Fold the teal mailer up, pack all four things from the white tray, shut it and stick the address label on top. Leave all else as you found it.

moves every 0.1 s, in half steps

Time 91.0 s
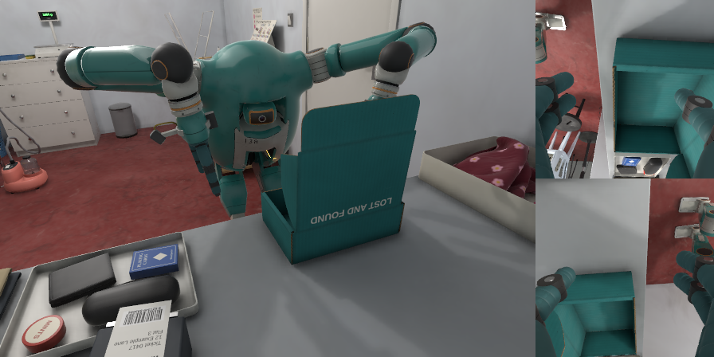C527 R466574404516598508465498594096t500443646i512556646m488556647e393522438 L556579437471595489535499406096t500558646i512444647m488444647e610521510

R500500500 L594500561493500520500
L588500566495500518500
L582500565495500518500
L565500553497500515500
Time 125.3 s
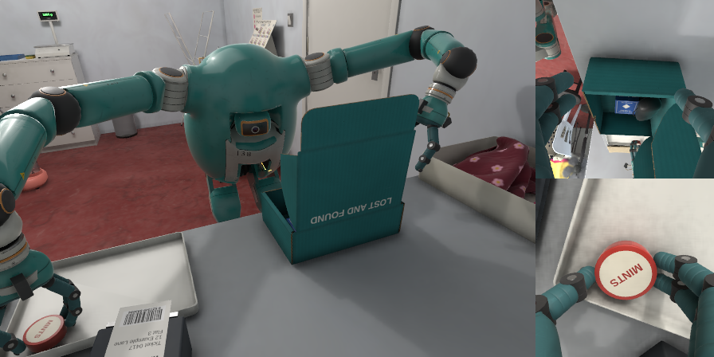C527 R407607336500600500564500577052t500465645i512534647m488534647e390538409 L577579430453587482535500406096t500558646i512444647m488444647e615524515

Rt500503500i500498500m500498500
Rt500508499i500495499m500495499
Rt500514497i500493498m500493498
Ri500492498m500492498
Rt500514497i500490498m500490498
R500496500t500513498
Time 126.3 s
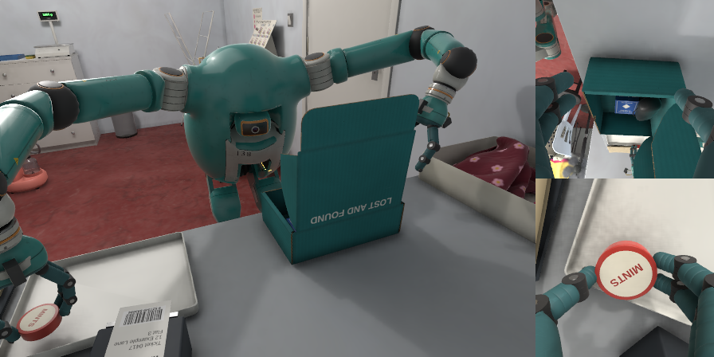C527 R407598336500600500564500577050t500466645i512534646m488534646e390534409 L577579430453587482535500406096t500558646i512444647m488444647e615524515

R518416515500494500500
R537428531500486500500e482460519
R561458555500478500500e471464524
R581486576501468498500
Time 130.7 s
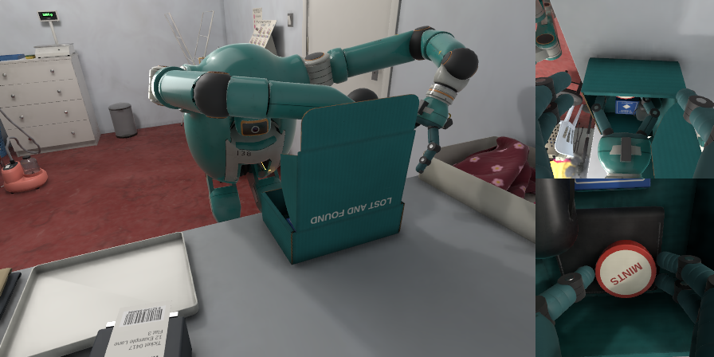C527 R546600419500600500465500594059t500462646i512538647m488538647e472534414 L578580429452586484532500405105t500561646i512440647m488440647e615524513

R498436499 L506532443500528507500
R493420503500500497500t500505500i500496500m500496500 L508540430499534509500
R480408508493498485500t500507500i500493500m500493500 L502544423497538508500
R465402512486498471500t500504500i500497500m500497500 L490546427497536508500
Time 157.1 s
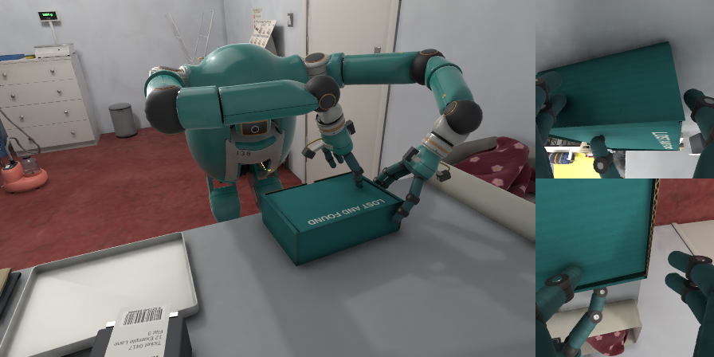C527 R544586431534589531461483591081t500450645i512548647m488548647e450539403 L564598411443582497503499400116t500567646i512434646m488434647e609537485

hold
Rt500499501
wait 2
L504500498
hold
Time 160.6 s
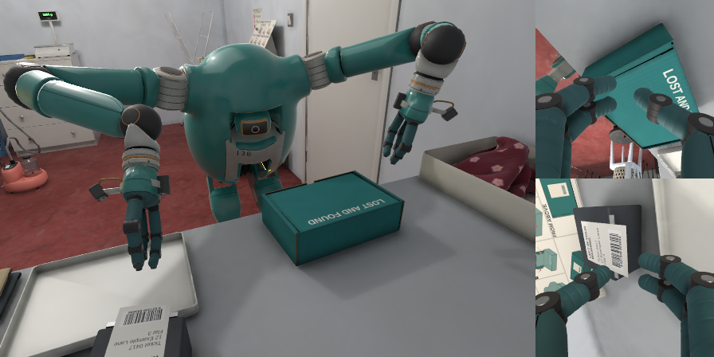C527 R448581349512571430489571570026t500478645i512521646m488521646e374527421 L566572416475597505481500402018t500519644i512483645m488484645e605520484

Li500494502m500493502
hold
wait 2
L499500502
hold
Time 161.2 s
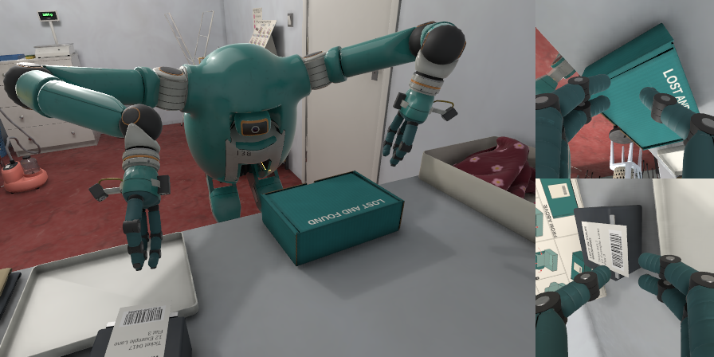C527 R448581349512571430489571570026t500478645i512521646m488521646e374527421 L565572417475597505481500402027t500523645i512479646m488478646e605520484

L497500500
hold
L500500500
hold
R502506497
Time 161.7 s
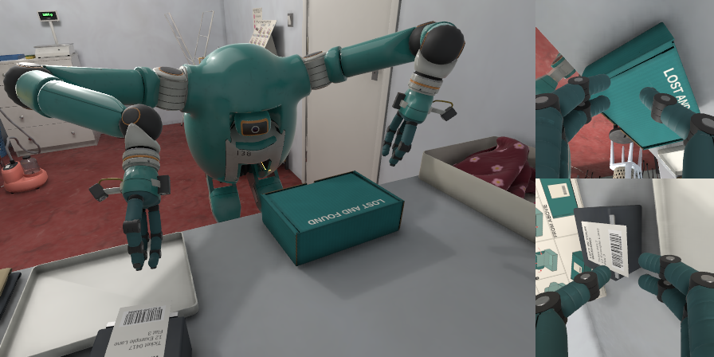C527 R448581349512571430489571570026t500478645i512521646m488521646e374527421 L565572417475597505481500402027t500523645i512479646m488478646e605520485

R503516492
R505526486500498500500
R507534480
R507534476
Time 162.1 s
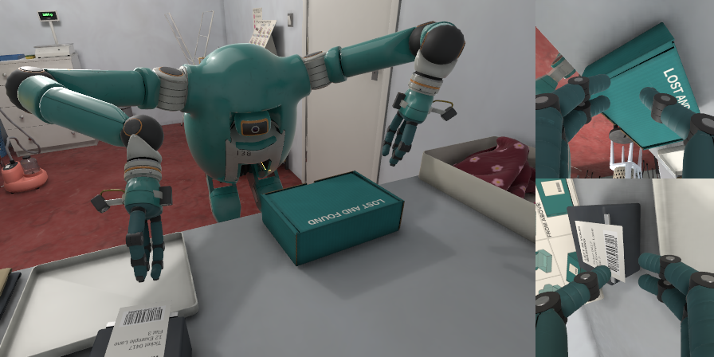C527 R449586346512571430488571570026t500478645i512521646m488521646e376530419 L565572417475597505481500402027t500523645i512479646m488478646e605520485

R507530473500498500500
R507522473
R504514473
R504508476
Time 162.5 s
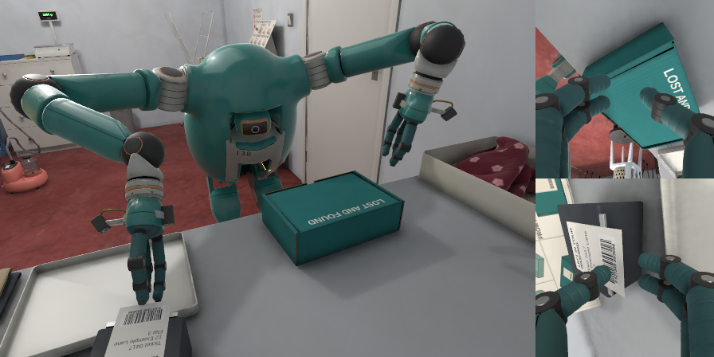C527 R451591340513571431487571570026t500478645i512521646m488521646e379533416 L565572417475597505481500402027t500523645i512479646m488478646e605520485

R504504481
R502502487t500504500i500496500m500496500
R500500493
Rt500505500i500495500m500495500
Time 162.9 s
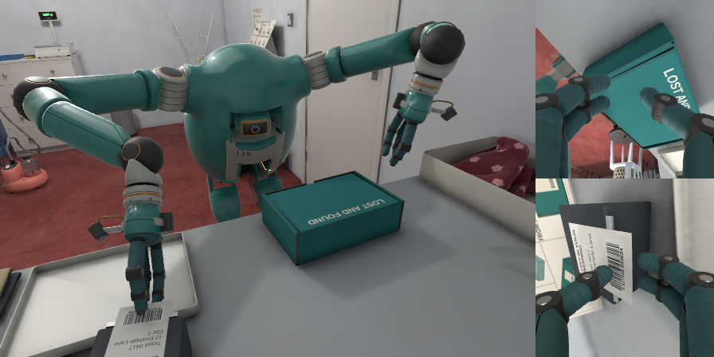C527 R452592337513571430487571570021t500481645i512519646m488518646e381534415 L565572417475597505481500402027t500523645i512479646m488478646e605520485

R500500500t500505500i500495500m500495500
Rt500504500i500496500m500496500
Rt500504500i500495500m500495500
Rt500504500i500495500m500495500
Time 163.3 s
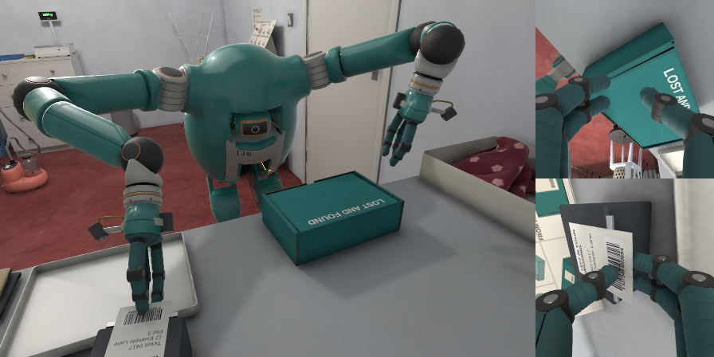C527 R452592337513571430487571570011t500486645i512514646m488513646e381534415 L565572417475597505481500402027t500523645i512479646m488478646e605520485

Rt500504500i500495500m500495500
Rt500504500i500495500m500495500
Rt500504500i500495500m500495500
Rt500499500i500495500m500495500
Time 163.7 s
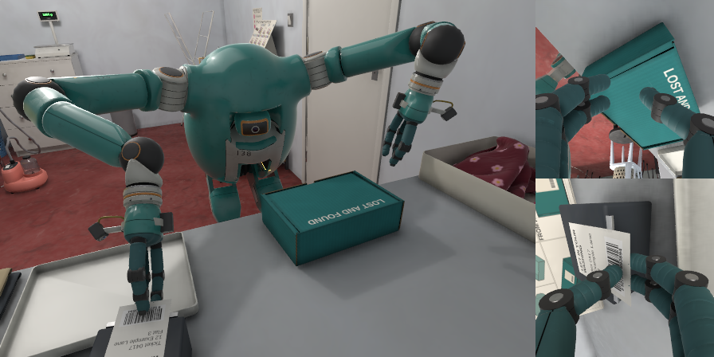C527 R452592337513571430487571569002t500489646i512509647m488509647e381534415 L565572417475597505481500402027t500523645i512479646m488478646e605520485

Rt500502499i500498499m500498499
Rt500507497i500496498m500496498
Rt500511495i500495497m500495497
Rt500511495i500494497m500494497
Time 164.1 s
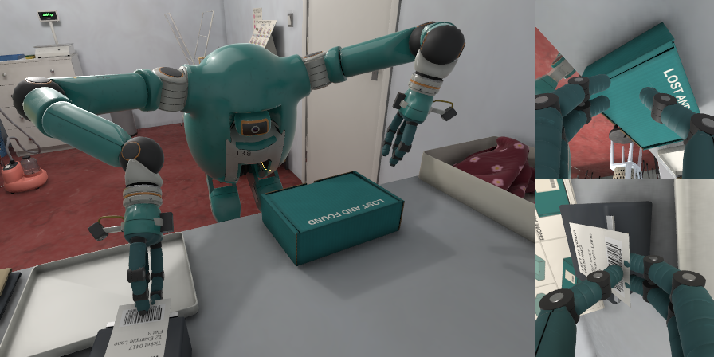C527 R452592337513571430488571569000t500490645i512507647m488507646e381534415 L565572417475597505481500402027t500523645i512479646m488478646e605520485

R500498500t500511496i500493497m500493497
R500492500t500510496
R501482498
R502472494i500493497
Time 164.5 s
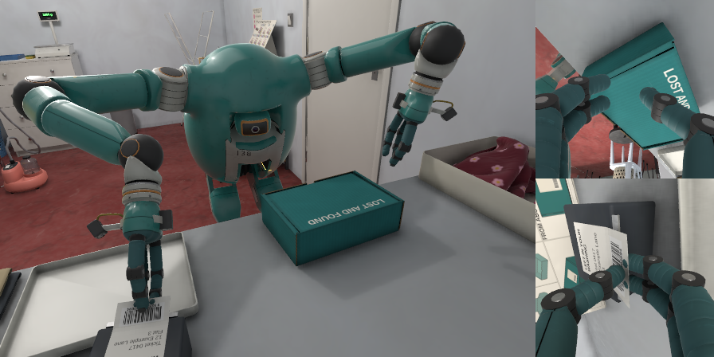C527 R452590336513571430487571569000t500492645i512506646m488506646e381533415 L565572417475597505481500402027t500523645i512479646m488478646e605520485

R502462487m500493497e508480499
R503456482
R505452479
R505450479
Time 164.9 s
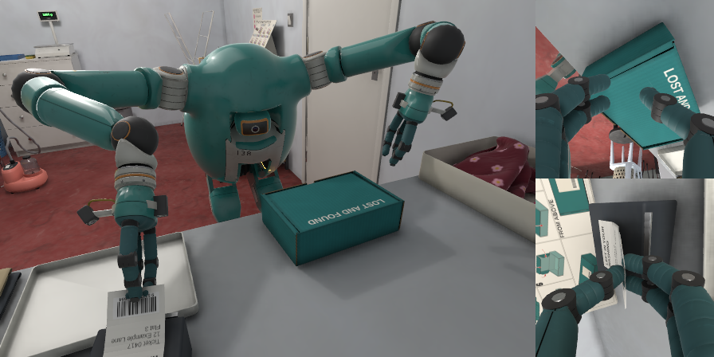C527 R452581333513571430487571569000t500492645i512506646m488505646e382529414 L565572417475597505481500402027t500523645i512479646m488478646e605520485

R504444483
R501440491
R511444512
R531456543500496500500
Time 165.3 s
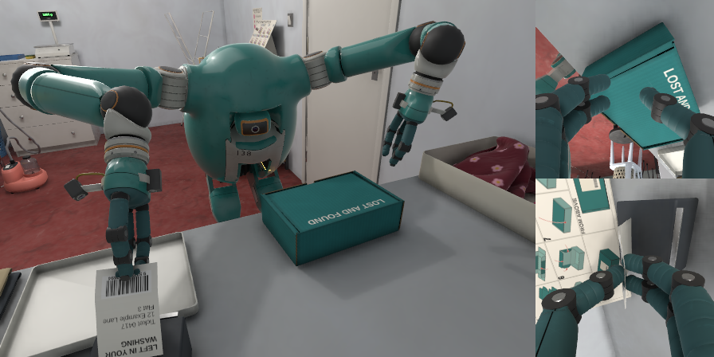C527 R454568332513571430487571569000t500492645i512506646m488505646e383526414 L565572417475597505481500402027t500523645i512479646m488478646e605520485

R549472569500494500500
R561486584500492500500e504486501
R569494590500492500500e516484494
R572498592500492500500
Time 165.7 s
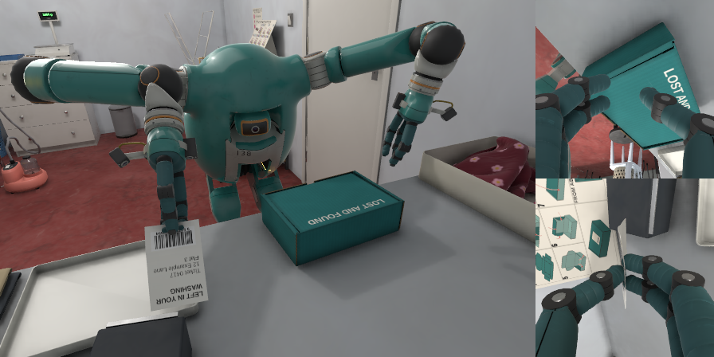C527 R466564350517570431483571568000t500492645i512506646m488505646e385523414 L565572417475597505481500402027t500523645i512479646m488478646e605520484

R572498592501490498500
R569498593501490498500
R569496593502490501500
R572496592502490501500e559488475
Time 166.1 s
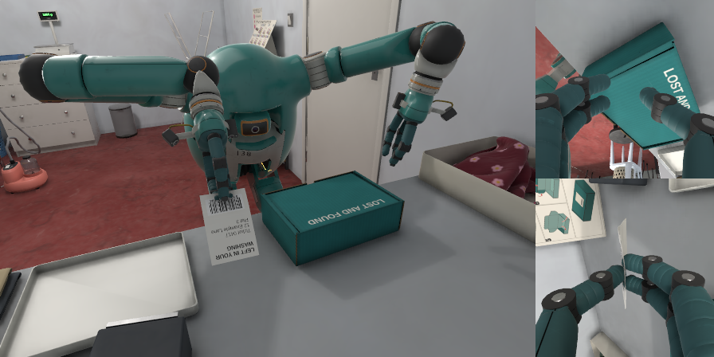C527 R481564371522570432478571567000t500492645i512506646m488505646e393522410 L565572417475597505481500402027t500523645i512479646m488478646e605520484

R572496592501492498500e568484477 L496502495497508498500
R571498594501492498500e575486477 L488508486495520494500
R571498594500490500500e587490478 L474512477494536488500
R572496592500490500500e593486482 L467514470491550484500
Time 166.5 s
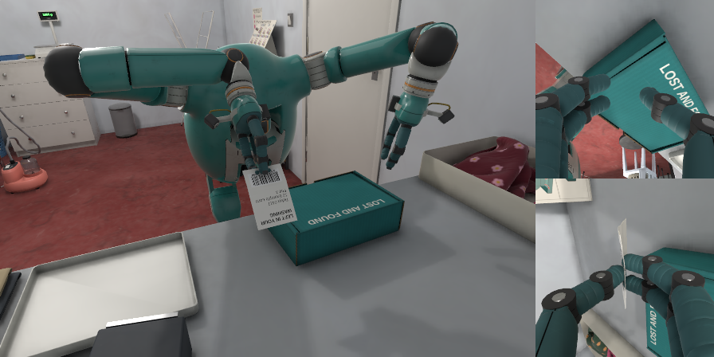C527 R496563392526570434474571565000t500492645i512506646m488505646e410519405 L563573414480598505466498406027t500523645i512479646m488478646e603520480

R573502581503492500500e600488490 L464518465488556482500
R577508561e602496494 L462518464488558482500
R578512545500498500500e599502498 L467516467490552483500
R578514535e596504506 L474514474490540486500
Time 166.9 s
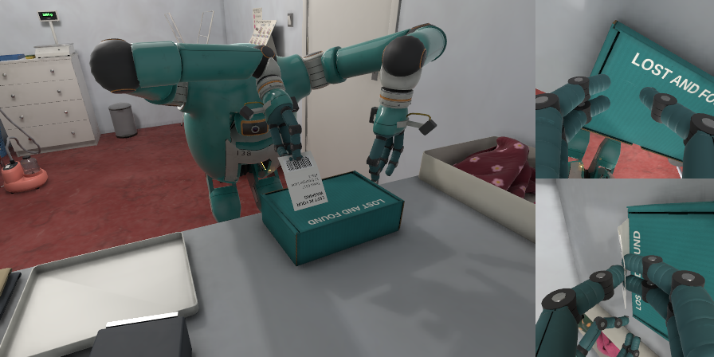C527 R513565406529571435471571565000t500492645i512506646m488505646e433518404 L555577406496600503430499428027t500523645i512479646m488478646e595520470

R571514528e580508507 L484510484494526491500
R557512520e560508508 L493504493
R535508512e540504509 L498500499
R515504506
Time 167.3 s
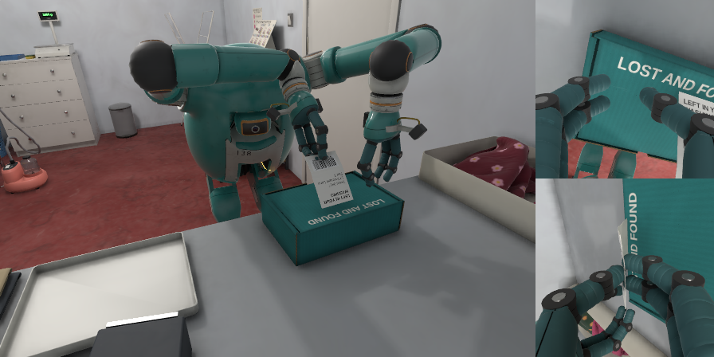C527 R525567411528571435471571564000t500492645i512506646m488505646e447519406 L553578404500600500422500437027t500523645i512479646m488478646e593520468

hold
hold
hold
hold
R500498500
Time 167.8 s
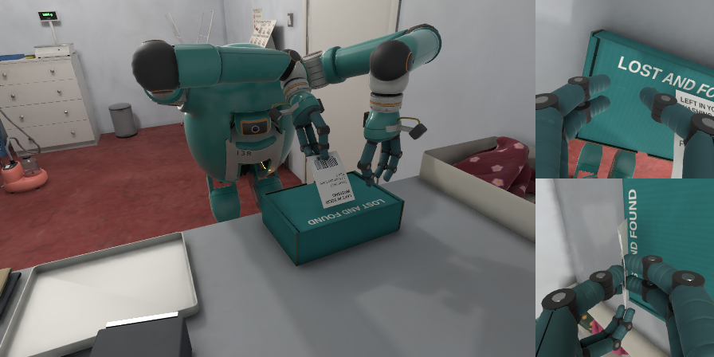C527 R525567411529570435471571564000t500492645i512506646m488505646e447519406 L553578404500600500423500437027t500523645i512479646m488478646e593520468

hold
hold
hold
R499510502
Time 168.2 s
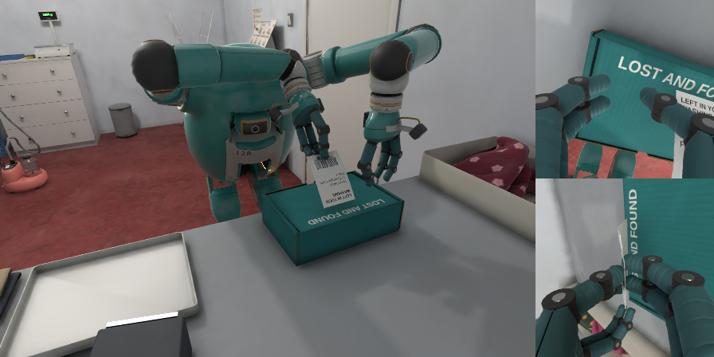C527 R525567411529571435471571564000t500492645i512506646m488505646e447519406 L553578404500600500423500437027t500523645i512479646m488478646e593520468

R498522506
R496534509
R494538513 L497500498
R492540519 L482502495
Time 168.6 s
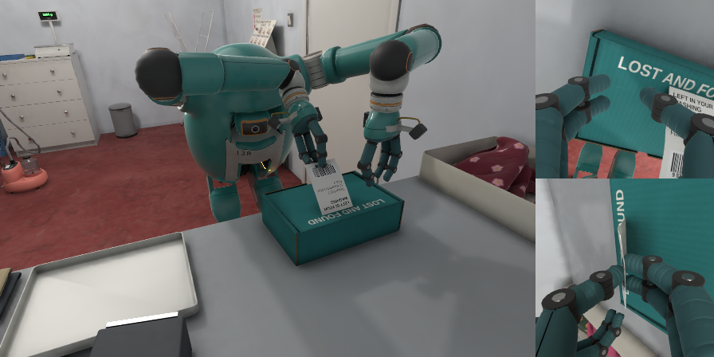C527 R524573413529571435471571564000t500492645i512506646m488505646e449523405 L553578404500600500423500437027t500523645i512479646m488478646e593520468

R492540521 L462506488
R492542519 L442508481
R492542514e512516501 L428508477
R495536511e508518499 L422508475
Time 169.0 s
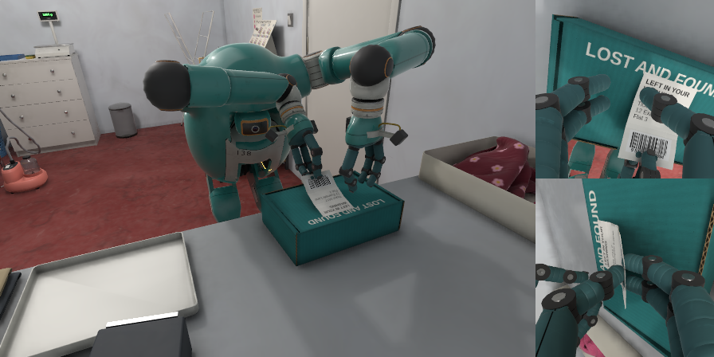C527 R523583417529571435471571564000t500492645i512506646m488505646e451527405 L541580400500600500423500437027t500523645i512479646m488478646e586521461

R497526508e509514501 L424512476498500499500
R499514504e504508501 L444524483
L465532488
R499502502 L483540496
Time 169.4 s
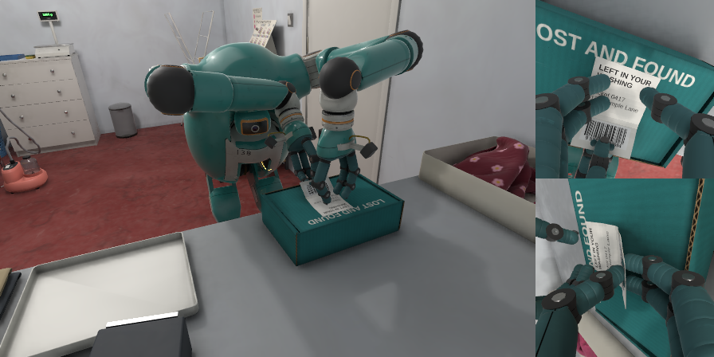C527 R522586418529570435471571564000t500492645i512506646m488505646e453529405 L528585396500600500423500437027t500523645i512479646m488478646e577523454

L496532499
L500524500
L500516500
L502516501
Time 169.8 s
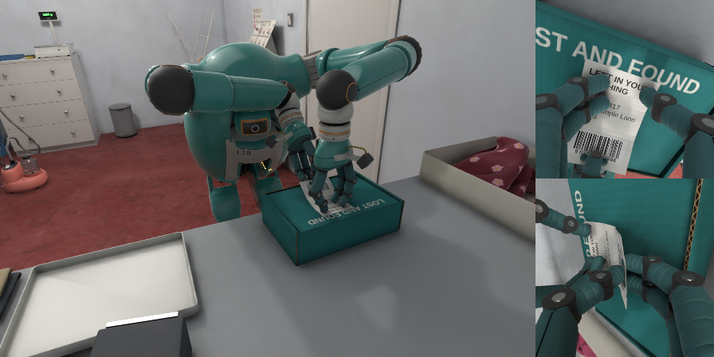C527 R522586418529570435471571564000t500492645i512506646m488506646e452530405 L528589396500600499423500437027t500523645i512478646m488478646e577525453

L502516501t500501501
Lt500499500i500501500m500501500
Lt500496499i500504499m500503499
Rt500507497i500496498m500495497 Lt500493498i500506499m500506499
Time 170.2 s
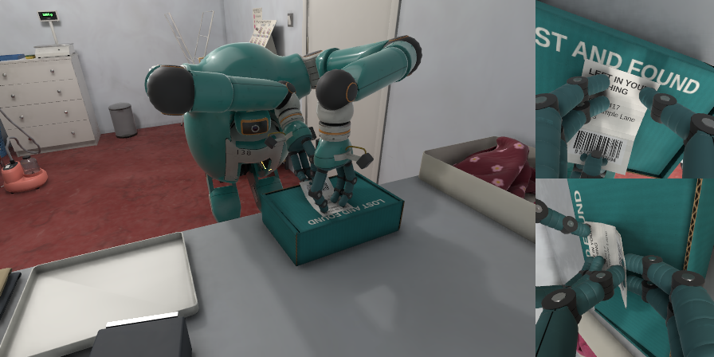C527 R522586418529571435471571564000t500492645i512506646m488506646e452530405 L528589396500600499423500437027t500522645i512478646m488478646e577525453

R501496496t500502499i500499499m500498499 Lt500493498i500506499
R503494492t500499500i500501500m500501500
R504494491t500498500i500502500m500502500 Lt500498500
R504494491t500496500i500504500m500503500 Lt500501501i500500501m500499501
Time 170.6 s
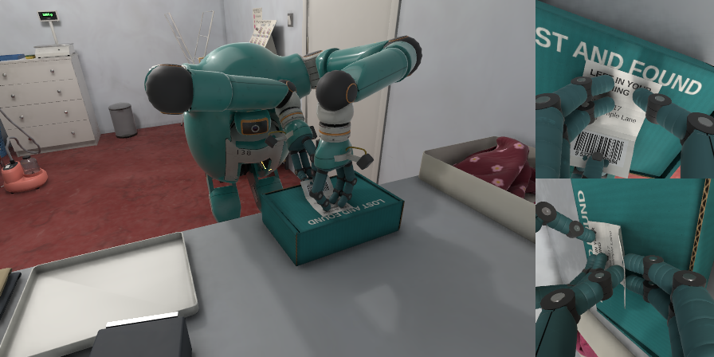C527 R523585417529571435471571564000t500491645i512507646m488507646e452529405 L528589396501600499423500437016t500516643i512482645m488483645e577526453

Rt500496500i500505500m500504500 Lt500503502i500499501m500498501
R501498498t500491500i500513500m500512500 Lt500504502i500498501
R498498506t500492501i500514501m500513500 Lt500505502m500497501
R494498515i500513501m500510500 Li500498501
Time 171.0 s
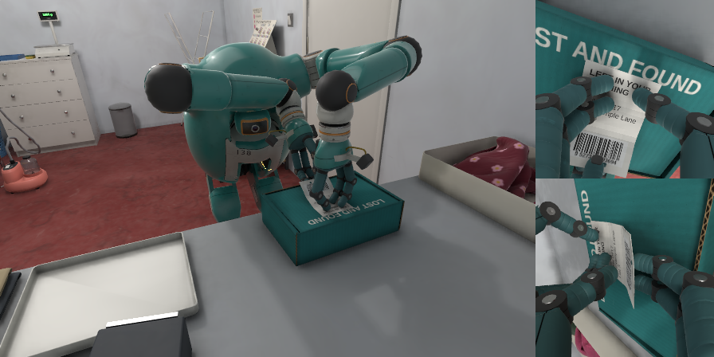C527 R523584417529571435471571564016t500483645i512517646m488517646e452529405 L528589396500600499423500437016t500516643i512482645m488483645e577526453

R490498525501498498500i500507501m500503501 Lt500506502m500497501
R487496530t500498500i500499500m500499500 Li500497501
R485498531501498498500m500498500e511480508 Lm500496501
R487500532500498497500i500496500e515466510 Lt500506502
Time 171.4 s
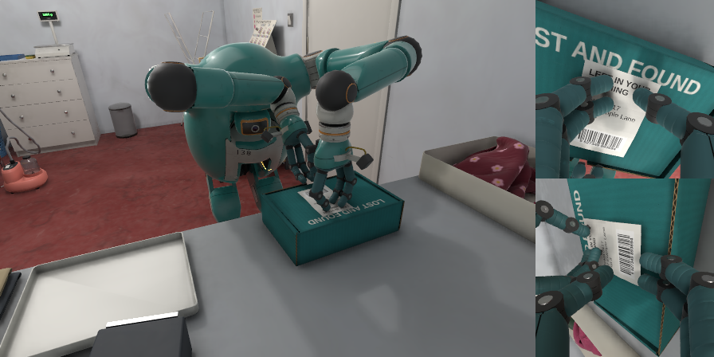C527 R520584423531571436471571564023t500480645i512521646m488520646e453527406 L528589396500600499423500437017t500516643i512481645m488482645e577526453

R486510534498498496500i500498500e521480512 L502512501
R487520532495496494500e526492511 L502510501i500497502
R492532514493496493500e521496508
R500536497495496494500e512506504 L500510503
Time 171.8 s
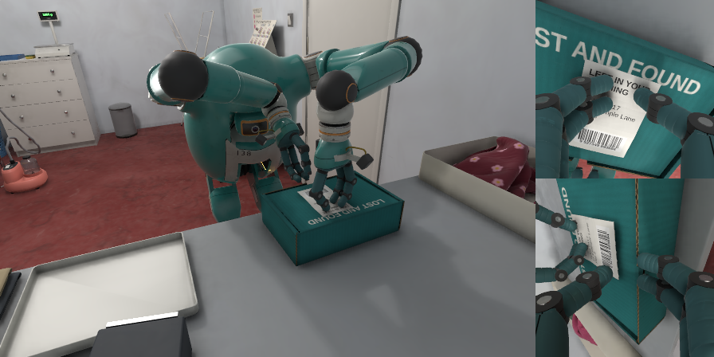C527 R517588429535567434473574561022t500480645i512519646m488519646e458524408 L528589396500600499423500437019t500517643i512481645m488481645e577526453

R502526494 L495510511
L491510523e507496505
L485512536e510492507
L482512543
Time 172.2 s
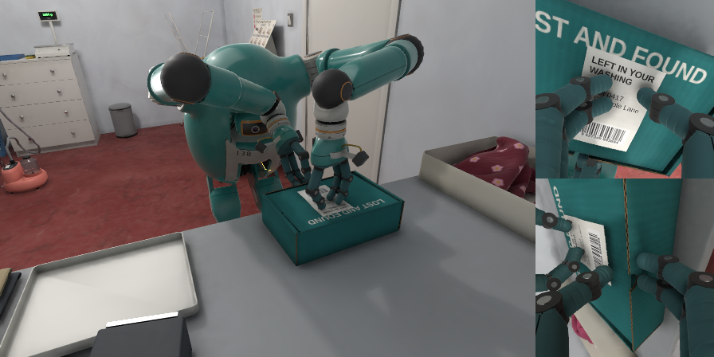C527 R517591429537566434473575560022t500480645i512519646m488519646e459525408 L526589400500600499423500437023t500521644i512480646m488481645e578524454

L481514548m500497502
L480514549
L480514549
L481512548
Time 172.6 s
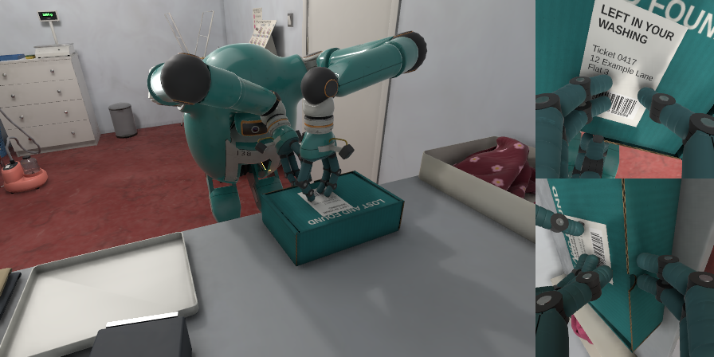C527 R517591429537566434473575560022t500480645i512519646m488519646e459525408 L522589409500600498423499437024t500521644i512480646m488480646e581523456

L484512540
L488512531
L493512520
hold
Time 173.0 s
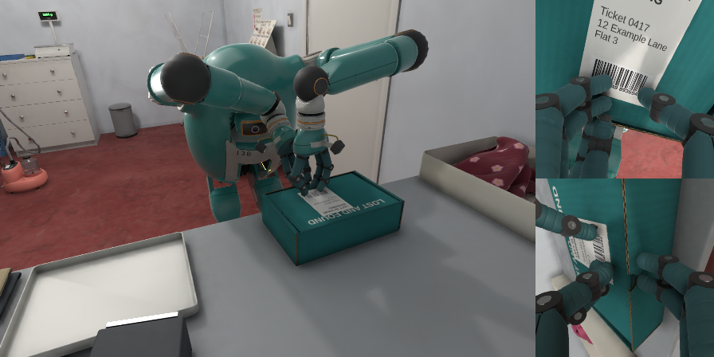C527 R517591429537566434473575560022t500480645i512519646m488519646e459525408 L519589415500600498423499437024t500521644i512480646m488480646e582523457

hold
Lt500500501i500500501m500501500
L502508504
R499500504 L502488501503496502500
R497496508 L507466500505488503500m500500501
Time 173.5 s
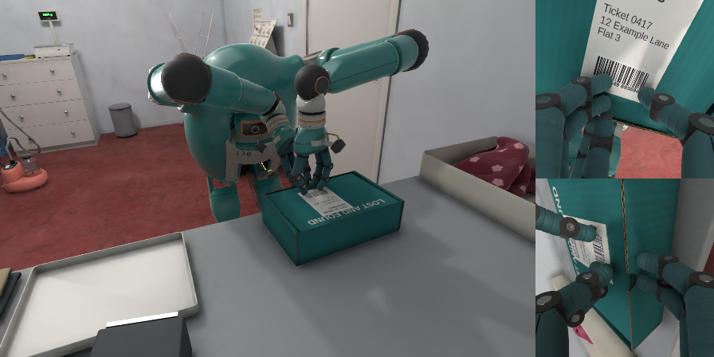C527 R517591429537566434473575560022t500480645i512519646m488519646e459525408 L519587415499600500424499435024t500521645i512480647m488479647e582522457

R497480505 L527444500504480505500t500507501i500493501m500494501
R495462497502500501500t500495500i500504500m500504500 L553440505505474506500t500519501i500481501m500482501
R488446479511500505500t500487500i500513500m500513500 L575454511505472506500t500526500i500474500m500475500e550480550
R480440462525498510500t500479500i500521500m500521500 L588470518505474506500t500521499i500478499m500478499e558486560
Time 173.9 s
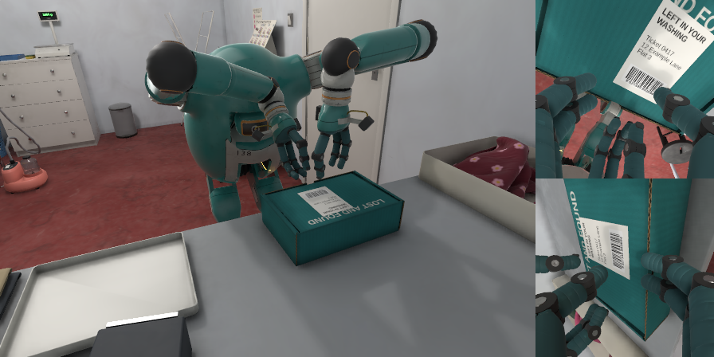C527 R515581427535570438471571564037t500472646i512526647m488526647e453520407 L532576417494600503438498421063t500541646i512461648m488461648e589518465

R470448442538498515500t500476500i500525500m500525500 L591478520505474506500e557492565
R461460431546498518500 L591480520505474506500
R453468431542498513500 L591478520504476505500
R448476432534498507500 L591478520504476505500
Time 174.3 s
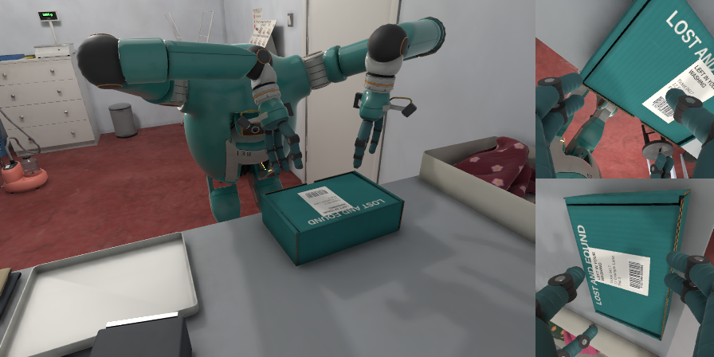C527 R506573413527589464464544582078t500452646i512547647m488547647e425515404 L552571422489599504455498411079t500549645i512453646m488452647e601517479

R442484433528498505500 L593480521505474506500
R440488436525496506500e420508513 L588480520504476505500
R438488435524496504500e428506515 L573482517505480503500
R442488437522498503500 L554488511503484502500
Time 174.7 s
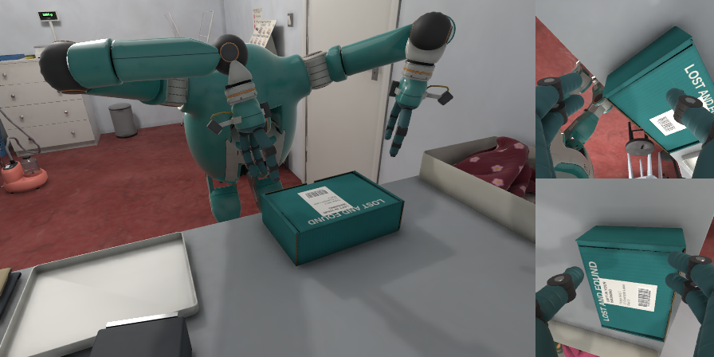C527 R493570399525595483461526588079t500451645i512548647m488548647e405518406 L570567426484599505470500404079t500549645i512452646m488452647e608517491

R451492448519498504500 L530494506
R463494462515498503500
R481496479 L500500500500500500500
hold
